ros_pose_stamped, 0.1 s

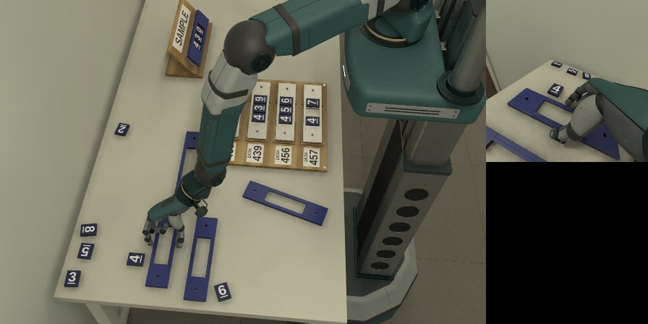R 547 338 798, -1 45 -89, 100 1 0, 38, tips 15 10 125, 15 82 126, 6 43 74. Base. Camera 294 917 1989, 5 -58 -81, -100 -10 0
pose: {position: {x: 0.5467, y: 0.3376, z: 0.7977}, orientation: {x: -0.686, y: -0.689, z: -0.163, w: 0.167}}
gripper: {position: 0.0375}
thumb: {thumb_x: 0.0149, thumb_y: 0.0102, thumb_z: 0.1247}
index: {index_x: 0.0152, index_y: 0.0820, index_z: 0.1256}
middle: {middle_x: 0.0061, middle_y: 0.0435, middle_z: 0.0740}
base: {forward: 0.0000, left: 0.0000, turn_left: 0.000}

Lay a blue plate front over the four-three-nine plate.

pose: {position: {x: 0.5472, y: 0.3369, z: 0.7933}, orientation: {x: -0.686, y: -0.689, z: -0.163, w: 0.167}}
gripper: {position: 0.0308}
thumb: {thumb_x: 0.0149, thumb_y: 0.0132, thumb_z: 0.1247}
index: {index_x: 0.0152, index_y: 0.0770, index_z: 0.1256}
middle: {middle_x: 0.0061, middle_y: 0.0434, middle_z: 0.0740}
